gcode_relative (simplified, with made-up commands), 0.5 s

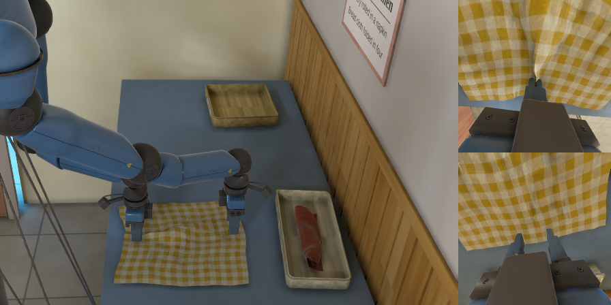R 591 43 49, 0 0 -100, 11 99 0, 48. L 315 65 14, 0 0 -100, -17 -98 0, 3. Base. Camera 259 -1218 1201, 19 80 -57, 98 -19 6

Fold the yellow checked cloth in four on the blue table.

T2 G91 G1 X0.0 Y0.0 Z0.0 A0.0 B0.0 C0.0 S5.7
